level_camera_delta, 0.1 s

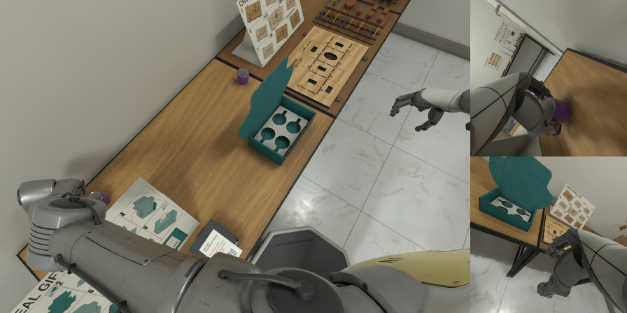R 526 615 392, 0 100 0, -61 0 79, 66, tips 12 10 134, 25 92 136, 6 92 136, -11 43 71. L -596 769 36, 25 95 -21, 66 0 75, 48, tips 13 -19 134, 26 -83 135, 6 -83 135, -11 -45 61. Base. Camera 1548, -4 91 41, 100 4 0

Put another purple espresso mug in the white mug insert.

R500500500500500500501t500499500i500500500m500500500r500500500 L500489500500500500485t502472493i498516497m500513497r500498499 B500500500
